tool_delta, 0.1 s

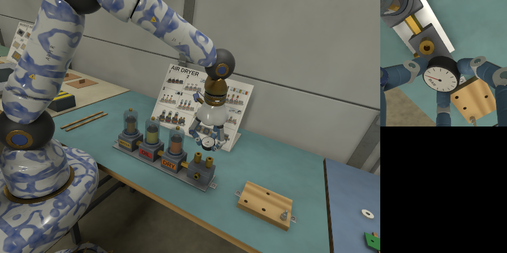R 106 355 555, 8 99 14, 100 -8 2, 38, tips 0 -28 146, 22 13 146, -23 13 146. Base. Camera 510, 6 48 87, 99 -13 0

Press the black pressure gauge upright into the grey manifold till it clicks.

R485489499491516500485t500526488i470481480m529480481 B500500500
